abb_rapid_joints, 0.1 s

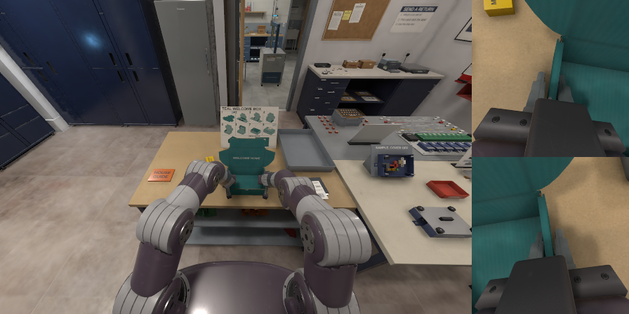R joints -5 29 75 37 -87 6 89, 614 -167 888, 62 -5 -78, -1 -100 6, 18. L joints -19 46 40 65 -120 17 133, 619 59 890, 65 4 -76, -1 -100 -6, 20. Torso joints 764. Base. Camera 18 1 1644, 72 1 -69, 1 -100 0
T_ROB_R: MoveAbsJ [-4.5,29.5,75.3,36.7,-86.6,5.8,88.6], vmax, fine, tool0;
T_ROB_R: g_MoveTo 17.8;
T_ROB_L: MoveAbsJ [-18.6,45.8,39.7,64.7,-119.5,16.6,132.5], vmax, fine, tool0;
T_ROB_L: g_MoveTo 19.8;
Set_torso [763.7];
Set_base [0.0,0.0,0.0];

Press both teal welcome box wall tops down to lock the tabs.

T_ROB_R: MoveAbsJ [-4.4,31.4,80.3,29.0,-88.3,6.1,89.9], vmax, fine, tool0;
T_ROB_R: g_MoveTo 17.0;
T_ROB_L: MoveAbsJ [-18.7,46.1,43.3,61.4,-123.4,17.9,136.1], vmax, fine, tool0;
T_ROB_L: g_MoveTo 19.6;
Set_torso [761.8];
Set_base [-0.1,0.0,0.0];
